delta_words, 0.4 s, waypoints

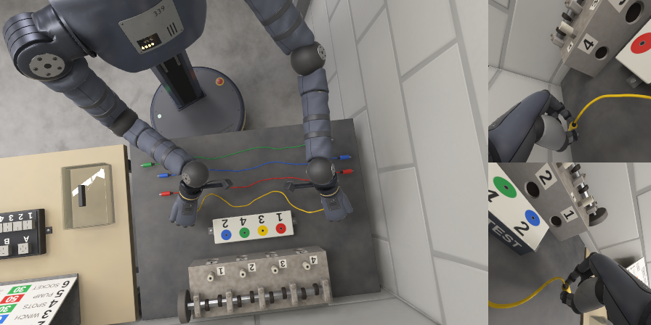R -196 991 -52, -39 92 -6, -2 -7 -100, 3, tips 15 34 124, 16 59 126, 6 44 66, -10 40 59, -21 40 53. L 288 975 -30, 40 92 2, -21 8 97, 3, tips 15 -33 124, 16 -58 126, 7 -44 66, -10 -40 59, -21 -40 54. Base. Camera 1056, 0 99 12, 100 0 0

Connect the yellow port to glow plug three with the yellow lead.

R right 49 up 19 near 9 tipnear 3 cw 4 tipright 16 close 3t501508498i501493498m500500500r499502499l500501500 L left 37 up 43 near 35 tipnear 6 ccw 5 tipleft 16 close 3t501494498i501508498m500499499r500499499l500499499 B500500500
